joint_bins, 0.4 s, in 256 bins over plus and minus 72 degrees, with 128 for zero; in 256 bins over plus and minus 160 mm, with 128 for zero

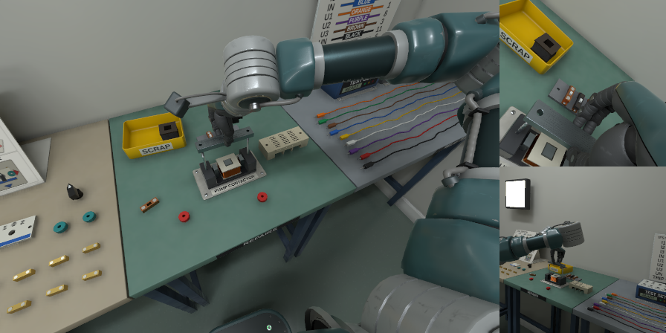R joints 117 50 -107 128 -110 71 -104, 480 -86 141, 0 0 -100, 99 13 0, 21, tips 16 31 123, 23 67 124, 6 66 124, -10 42 56, -22 42 51. Torso joints 648. Base. Camera 125 -28 483, 59 -20 -78, -32 -95 0

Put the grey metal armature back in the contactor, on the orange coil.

127 127 127 130 124 128 130 16 128 128 128 128 128 128 128 128 128 128 128 128 128 128 128 128 128 128 128
